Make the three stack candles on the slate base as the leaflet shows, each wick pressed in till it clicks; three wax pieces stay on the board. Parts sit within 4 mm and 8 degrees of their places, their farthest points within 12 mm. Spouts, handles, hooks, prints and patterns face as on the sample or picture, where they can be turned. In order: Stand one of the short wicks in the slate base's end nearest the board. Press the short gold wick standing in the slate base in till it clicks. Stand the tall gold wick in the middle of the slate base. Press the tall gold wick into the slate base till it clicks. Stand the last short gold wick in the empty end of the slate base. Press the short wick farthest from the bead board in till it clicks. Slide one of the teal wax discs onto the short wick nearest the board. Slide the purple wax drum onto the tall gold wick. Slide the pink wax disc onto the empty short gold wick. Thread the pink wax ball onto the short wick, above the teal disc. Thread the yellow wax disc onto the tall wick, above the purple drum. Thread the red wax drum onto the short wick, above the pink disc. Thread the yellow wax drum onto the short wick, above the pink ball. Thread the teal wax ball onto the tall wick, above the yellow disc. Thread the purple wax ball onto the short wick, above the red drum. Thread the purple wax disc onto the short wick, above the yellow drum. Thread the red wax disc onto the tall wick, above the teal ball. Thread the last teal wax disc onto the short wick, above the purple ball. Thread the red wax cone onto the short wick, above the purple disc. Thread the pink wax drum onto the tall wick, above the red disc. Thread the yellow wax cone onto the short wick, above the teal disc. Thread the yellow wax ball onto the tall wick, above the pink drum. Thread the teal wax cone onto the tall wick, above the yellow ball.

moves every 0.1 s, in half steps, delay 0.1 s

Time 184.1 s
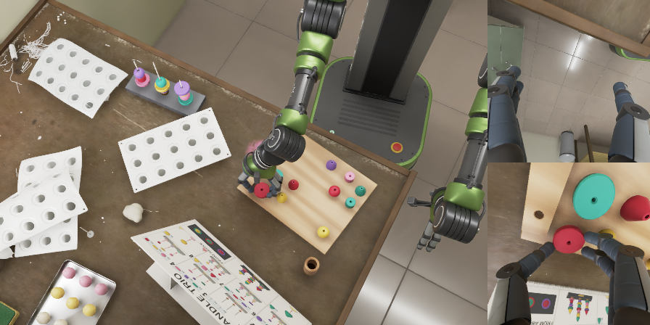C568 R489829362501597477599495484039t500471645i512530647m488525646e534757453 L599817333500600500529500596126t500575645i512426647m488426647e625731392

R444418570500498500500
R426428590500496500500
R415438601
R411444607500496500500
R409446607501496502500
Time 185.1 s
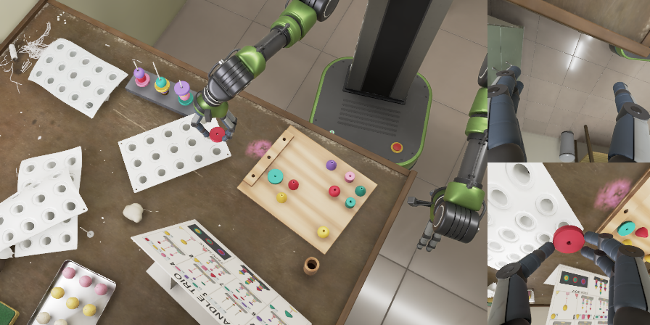C568 R456805400502597477599495488039t500471645i512530647m488525646e530763474 L599817333500600500529500596126t500575645i512426647m488426647e625731392

R408448610500496500500
R408448610
R410448609501496502500
R410448609501496502500
R410450609
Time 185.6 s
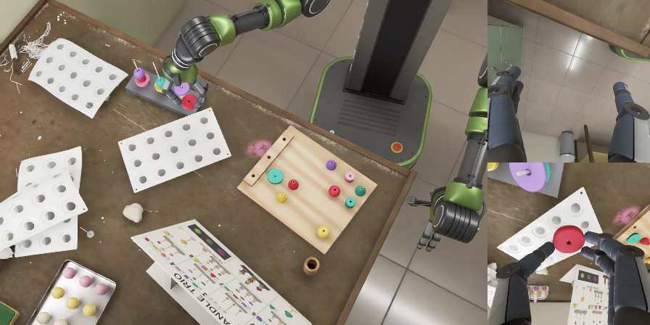C568 R438795421503597476599495491039t500471645i512530647m488525646e524763477 L599817333500600500529500596126t500575645i512426647m488426647e625731392

R410450609503496501500
R410452609
R415456605500496500500
R428470589
R446484569500498500500
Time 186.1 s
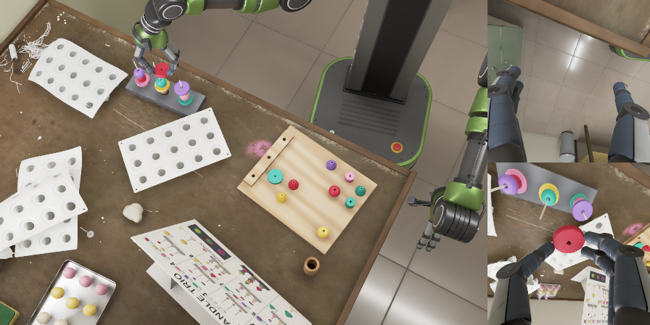C568 R420787441504597477600495493039t500471645i512530647m488525646e513759480 L599817333500600500529500596126t500575645i512426647m488426647e625731392

R470496542
hold
R497498508501500502500
hold
hold
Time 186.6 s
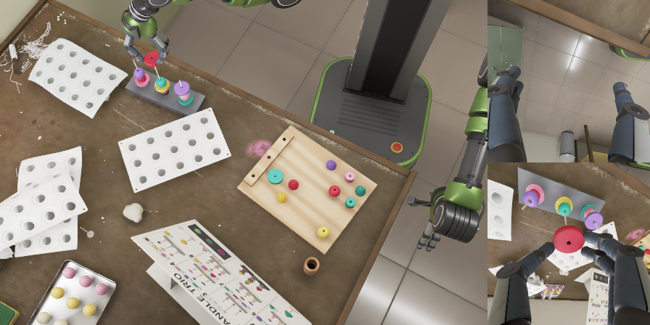C568 R415787446504597477600495494039t500471645i512530647m488525646e510758481 L599817333500600500529500596126t500575645i512426647m488426647e625731392

hold
hold
hold
R504498500
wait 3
R503506501
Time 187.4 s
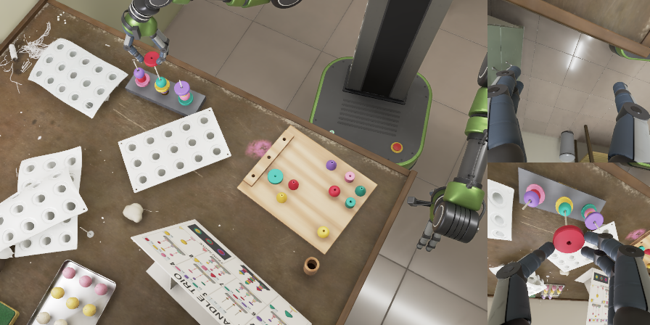C568 R416787446503597477600495494039t500471645i512530647m488525646e510758481 L599817333500600500529500596126t500575645i512426647m488426647e625731392

R503514501
R503522501
R503526501
R503532501
R503540501
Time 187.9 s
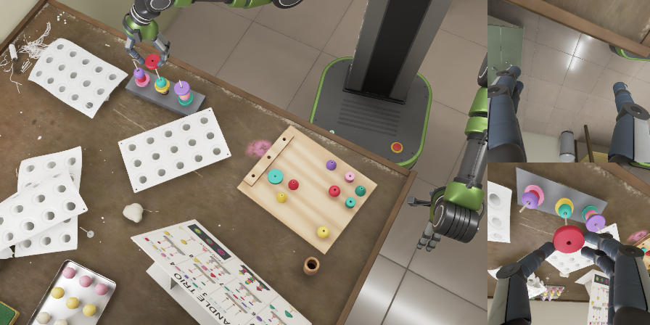C568 R415791446503597477600495494039t500471645i512530647m488525646e511759482 L599817333500600500529500596126t500575645i512426647m488426647e625731392

R503558501
R503576501
R503588501
R503588501
R503572501
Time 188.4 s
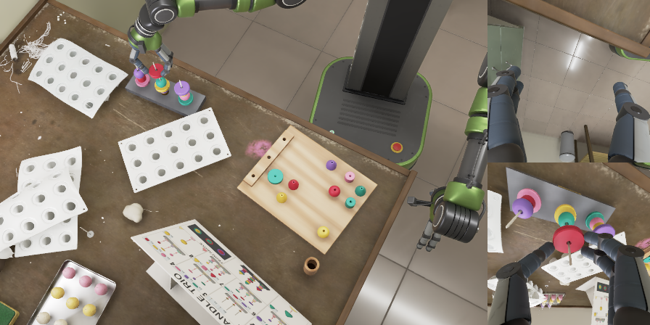C568 R415806446504597477600495494039t500471645i512530647m488525646e513760482 L599817333500600500529500596126t500575645i512426647m488426647e625731392

R504552500t500502500
R504530500t500501500i500499500
Rt500499500i500501500m500501500
Rt500498500i500503500m500503500
R503498501t500497500i500504500m500504500
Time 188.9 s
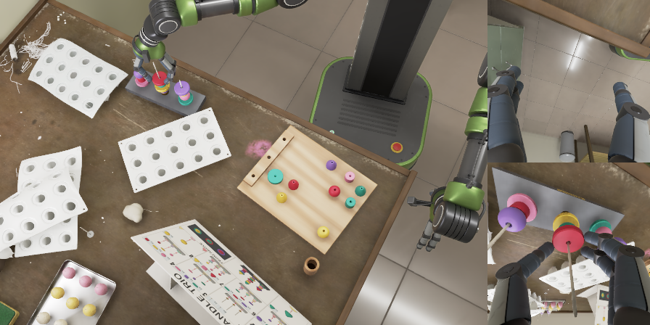C568 R416813446504597477600495494041t500469646i512531647m488525646e514760482 L599817333500600500529500596126t500575645i512426647m488426647e625731392

Rt500497500m500504500
Ri500501500
Rm500504500
hold
Rm500503501
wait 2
R503478501
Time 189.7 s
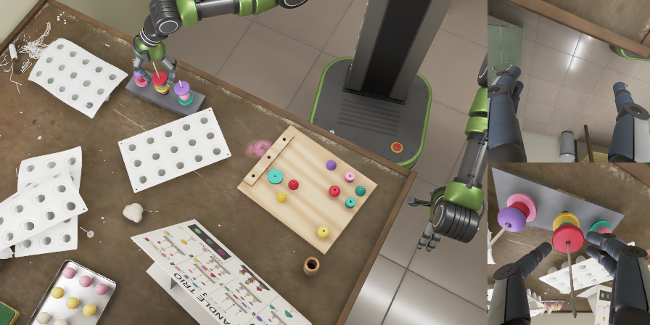C568 R416813446503597477600495494049t500467645i512533647m488533647e514760482 L599817333500600500529500596126t500575645i512426647m488426647e625731392

R504454500500498500500
R512420493500494500500
R527402481500490500500
R553412455500486500500
R580442431500482500500
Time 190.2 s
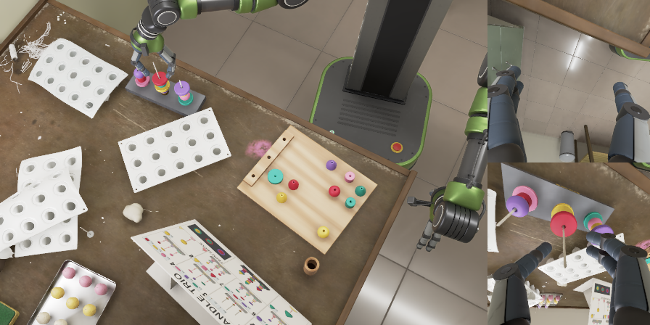C568 R418801444504597477600495497049t500467645i512533647m488533647e514760482 L599817333500600500529500596126t500575645i512426647m488426647e625731392

R600482417500480500500
R608512409499480498500
R610528409499482498500
R610536409499482498500
R610540409500482500500
